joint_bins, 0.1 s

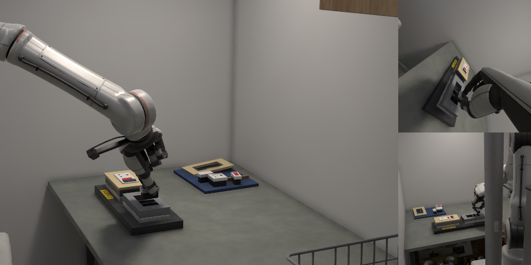R joints 17 -1 122 32 78 -164, 525 40 963, 39 11 -92, -2 99 11, 0, tips 19 64 174, 24 101 177, 9 64 89, -14 61 80, -32 59 72. Torso joints 427. Camera 165 -1480 1485, 29 93 -24, 95 -30 1

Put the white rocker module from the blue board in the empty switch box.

128 129 129 129 126 127 0 128 128 128 128 128 128 128 128 128 128 128 128 128 128 128 128
